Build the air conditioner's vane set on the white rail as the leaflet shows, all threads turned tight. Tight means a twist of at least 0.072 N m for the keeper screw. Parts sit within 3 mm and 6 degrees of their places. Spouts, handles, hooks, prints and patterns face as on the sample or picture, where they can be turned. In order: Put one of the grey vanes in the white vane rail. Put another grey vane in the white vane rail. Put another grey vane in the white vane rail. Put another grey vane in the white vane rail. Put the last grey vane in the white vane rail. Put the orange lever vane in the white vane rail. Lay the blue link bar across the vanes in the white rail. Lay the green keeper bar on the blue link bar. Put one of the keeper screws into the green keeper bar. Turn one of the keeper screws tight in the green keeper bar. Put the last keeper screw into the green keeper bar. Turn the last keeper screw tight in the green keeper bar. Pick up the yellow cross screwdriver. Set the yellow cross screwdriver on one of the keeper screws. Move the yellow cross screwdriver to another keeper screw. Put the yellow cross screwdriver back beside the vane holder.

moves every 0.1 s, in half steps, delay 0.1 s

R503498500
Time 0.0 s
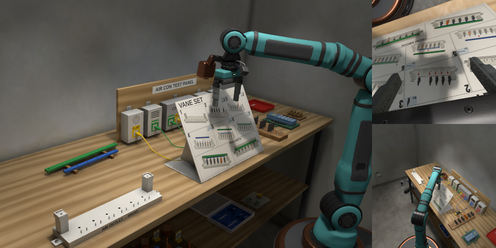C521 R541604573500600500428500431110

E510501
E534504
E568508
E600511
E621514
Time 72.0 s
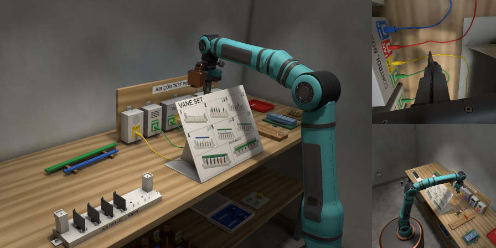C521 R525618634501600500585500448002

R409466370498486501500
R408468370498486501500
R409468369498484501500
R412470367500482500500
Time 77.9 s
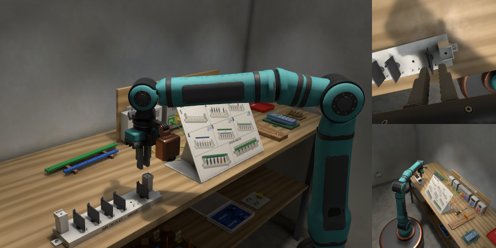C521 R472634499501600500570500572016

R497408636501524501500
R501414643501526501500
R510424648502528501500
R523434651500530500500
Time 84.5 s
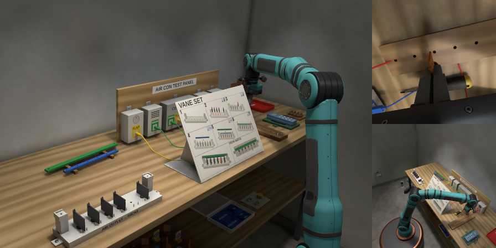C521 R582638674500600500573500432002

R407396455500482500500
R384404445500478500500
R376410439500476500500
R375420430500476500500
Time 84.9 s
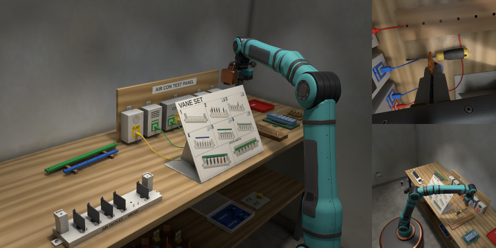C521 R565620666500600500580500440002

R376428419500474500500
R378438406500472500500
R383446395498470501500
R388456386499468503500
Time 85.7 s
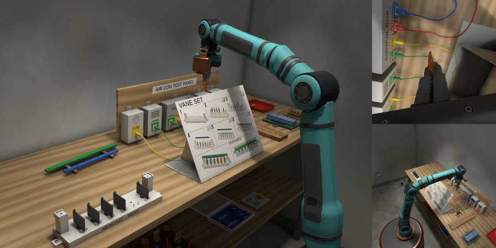C521 R523602630501600501596499473002

R407488364499466502500
R410492360498466502500
R412496359498466502500
R412498359498466500500
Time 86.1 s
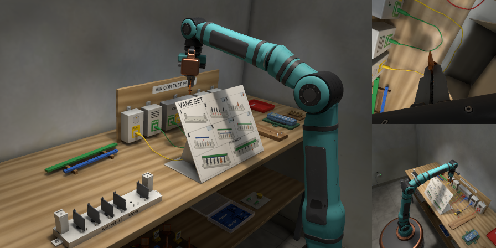C521 R506600606500600501600500494002

R414500359498466500500
R415502358498466500500
R419504357498466502500
R422506355500466502500
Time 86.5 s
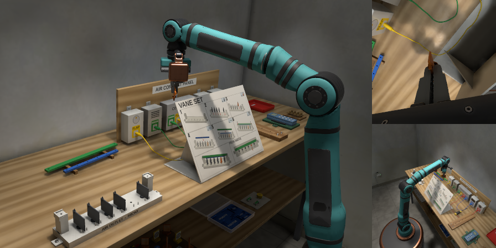C521 R490600580501600500599499515002

R425510354500468502500
R428516353498468501500
R433520353498466501500
R439528352497466501500
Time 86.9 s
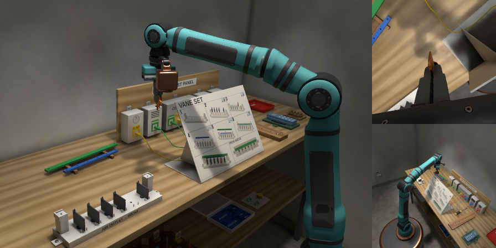C521 R476602554500600500594500535002

R445532348499468502500
R455542348498470499500
R466552348498470499500
R480564351497470501500
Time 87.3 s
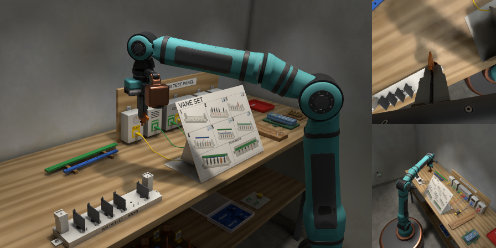C521 R466609527501600501585499553002

R492574353499472502500
R501580357499474502500
R505584363499476502500
R506588383497480500500
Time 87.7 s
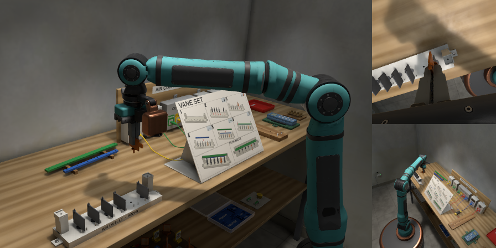C521 R464622501500600501574499567002

R507592408497486500500
R506596441497490500500
R505592465
R503574483
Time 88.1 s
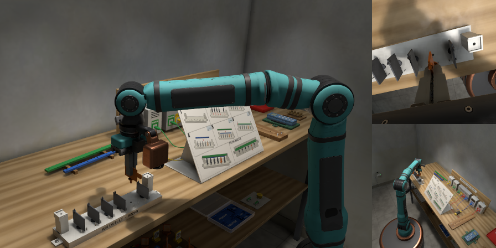C521 R465639485500600500568500573002

R502554493500498500500
R501530499
hold
hold
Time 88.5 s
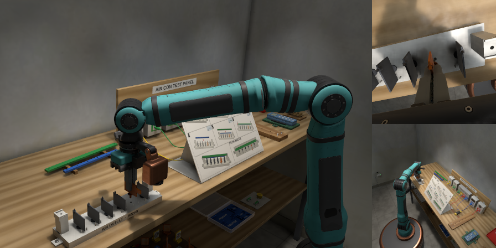C521 R464649484500600500567500574002

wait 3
R504496502
R506496503
hold
hold
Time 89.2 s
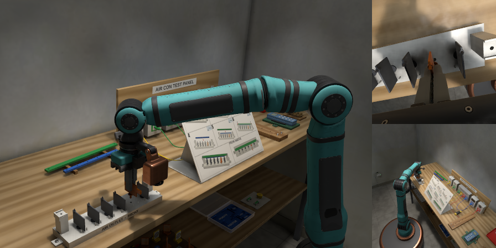C521 R465649484500600500567500574002

hold
R503510500
R503520500500502500500
R503528500
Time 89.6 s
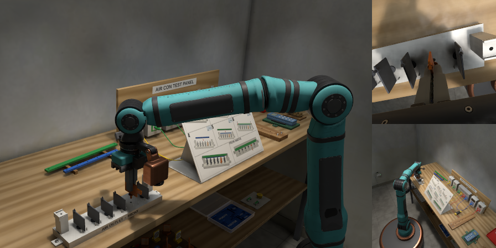C521 R465650484500600500567500574002

R504526499
R504522499
R503518500
R503512500
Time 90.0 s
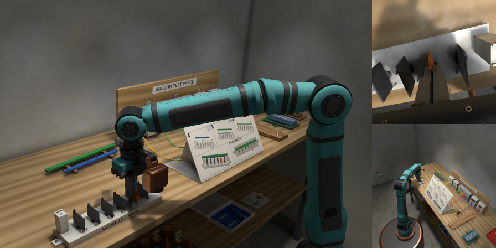C521 R465655484500600500568500574002

hold
hold
R503498500500500500514
hold
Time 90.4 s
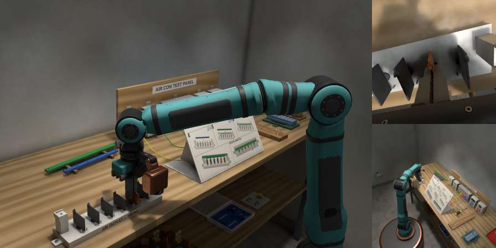C521 R465656484500600500568500574003

hold
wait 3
R501482499
R501462499
R501430501
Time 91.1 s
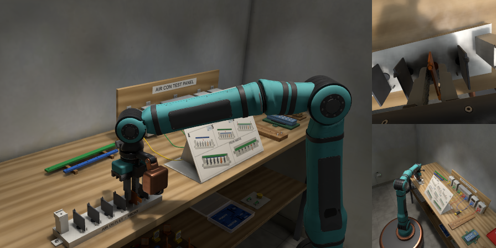C521 R465655484500600500568500574016

R497408508500504500500
R480406535500522500500
R455424566500544500514
R432456602500566500500
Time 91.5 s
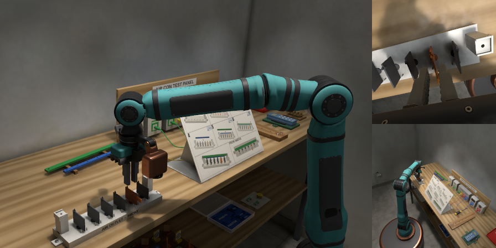C521 R464642486500600500571500571016

R415482624500580500500
R407498635502588501500
R407502639502590501500
R408500640502590501500
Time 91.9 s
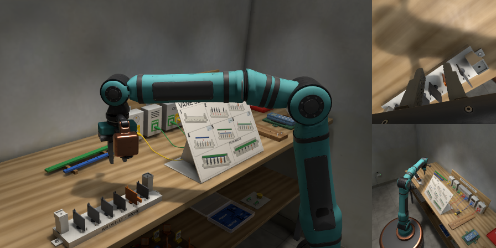C521 R449636506501600499595500532030

R406500639502590500500
R405506638502590502500
R410516633502586502500
R423534617502574501500
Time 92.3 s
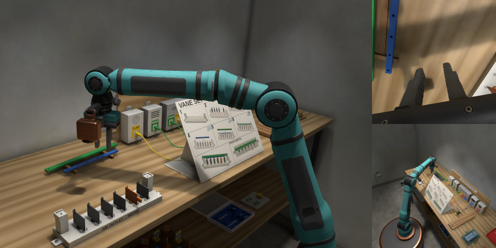C521 R432637531501600499597499477030

R439550592501558502500
R463554558501536502500
R482546528501520502500
R495528511
